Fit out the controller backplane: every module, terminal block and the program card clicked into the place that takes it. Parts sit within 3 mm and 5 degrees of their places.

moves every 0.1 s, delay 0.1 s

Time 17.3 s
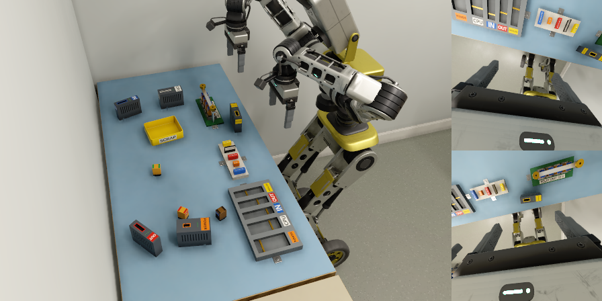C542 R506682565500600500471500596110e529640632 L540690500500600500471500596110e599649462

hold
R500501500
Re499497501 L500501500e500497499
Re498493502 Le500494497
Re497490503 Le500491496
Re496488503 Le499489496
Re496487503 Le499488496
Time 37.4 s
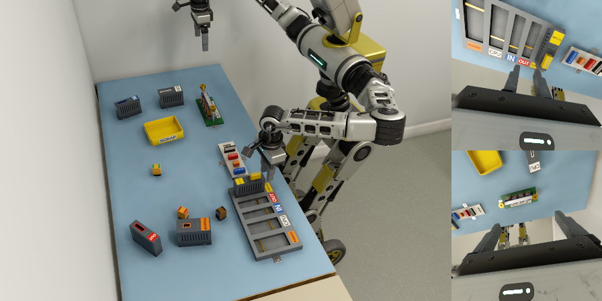C542 R472682596500600500468500595110e513640654 L533723463500600500457500590029e602659448

B514501559
B515501565
R500500499 B516501570
B517501573
B518501576
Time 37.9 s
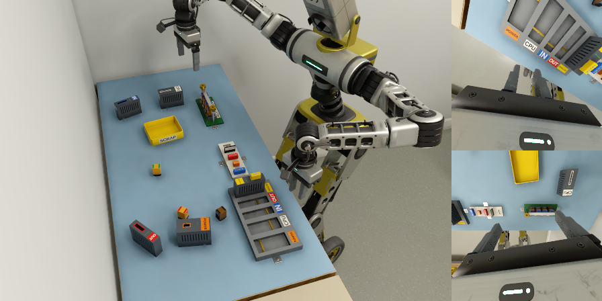C542 R464682562500600500448500585110e493640631 L553723446500600500438500578029e622659447

L501500500 B518501579
B518501580
B518502580
B519502580
B519501579
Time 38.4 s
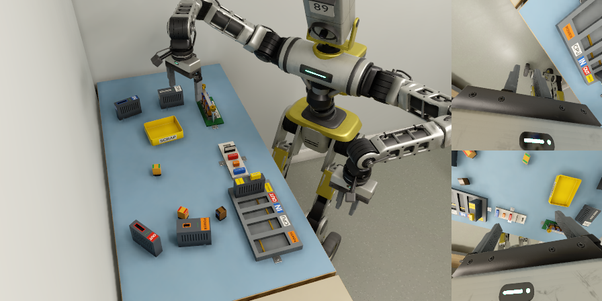C542 R466682515500600500424500565110e473640590 L586723432500600500417500556029e651659453

B518501577
B517501574
B516501570
B515501566
B514501561
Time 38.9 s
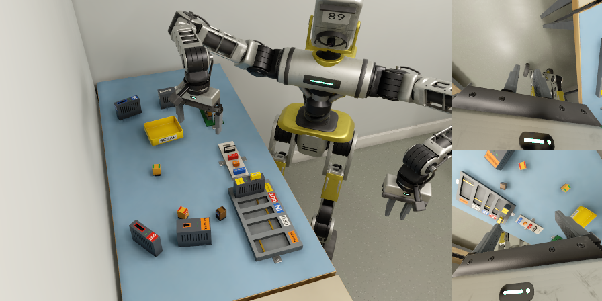C542 R480682473500600500409500541110e465640546 L619723428500600500405500530029e676659467

B513501555
R500500501 L499500500 B511501548
B509500541
B508500534
B506500526
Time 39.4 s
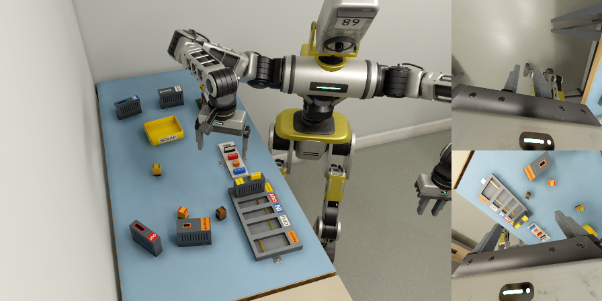C542 R496682449500600500403500523110e468640516 L641723431500600500401500511029e690659481

R499500500 B504500518
L500500500 B502500510
L499500500
hold
hold
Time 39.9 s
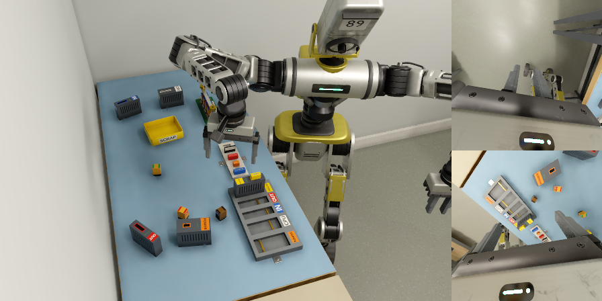C542 R501682444500600500402500518110e470640507 L646723432500600500400500506029e694659485

hold
hold
R487510496500512500460
R473520492500525500460
R463527489500535500460
R458531487500540500478e489520500
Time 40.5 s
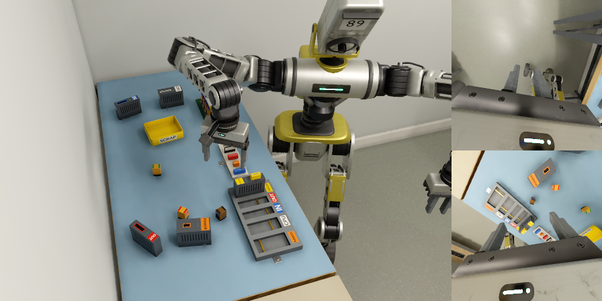C542 R495686442500600500407500536074e468642508 L646723432500600500400500506029e694659485

R456533487500542500500e489524497
R455533487500542500500e491523496
R455532486500542501500e493524496
R456532487500542501500e497519492
R456532487500542501500e500516490
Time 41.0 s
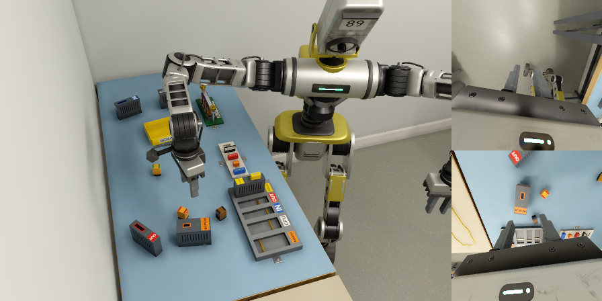C542 R471704435500600501461500592052e463654506 L646723432500600500400500506029e694659485

R456532486499542501500e502517486
R456533486499542501500
R457533486499541500500
R464530488499535500500
R474526491500526501500
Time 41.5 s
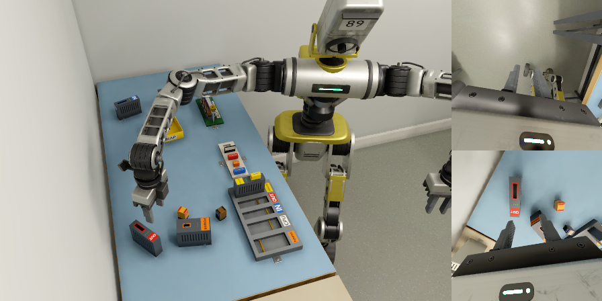C542 R444724427501600500546499589052e467666494 L646723432500600500400500506029e694659485

R486518494500514501500
R496512497
R500507499
hold
R500501500
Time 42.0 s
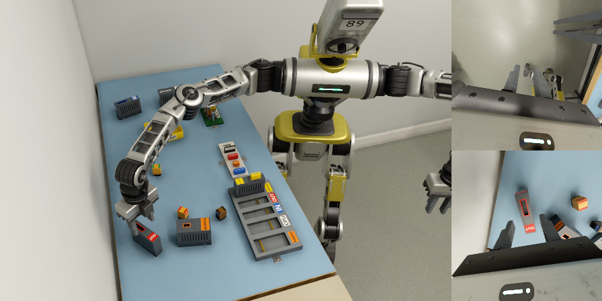C542 R438732426500600500561500579052e469671490 L646723432500600500400500506029e694659485

hold
hold
R500513500
R500525501
R500527501
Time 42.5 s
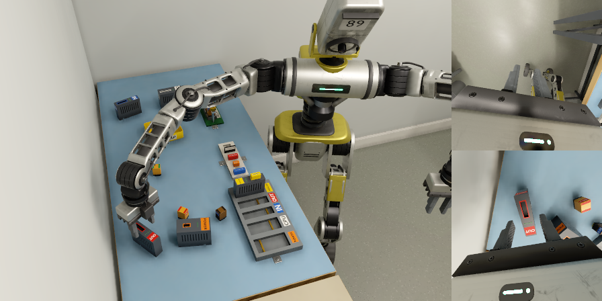C542 R438736426500600501561500579052e469672490 L646723432500600500400500506029e694659485

R500522500
R501513500
hold
hold
R499499500499500500460
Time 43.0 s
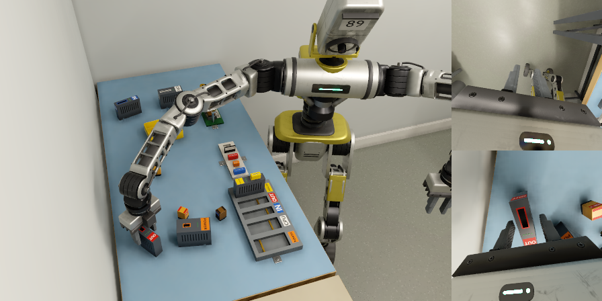C542 R439744426500600500561500579052e469676490 L646723432500600500400500506029e694659485

R500500499500500500460
R500500499500500500466
hold
hold
hold
R500483500
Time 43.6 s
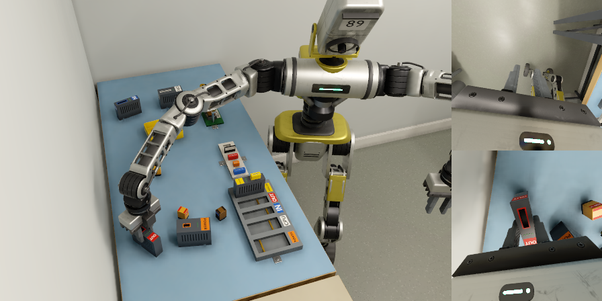C542 R439744426500600500561500579027e469676490 L646723432500600500400500506029e694659485

R500464500
R502448501500501500500
R506442503500504500500
R518451509500514500500
R530466515501524499500e487477528
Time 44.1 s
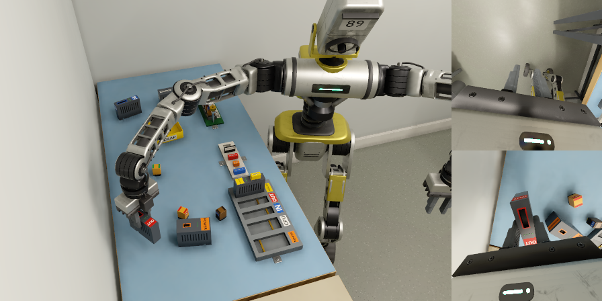C542 R441721427500600499566501576027e466664496 L646723432500600500400500506029e694659485

R539478519501530499500e487481530
R546489522500535500500
R550497524500538500500
R552500525500540499500
R554501526501542499500
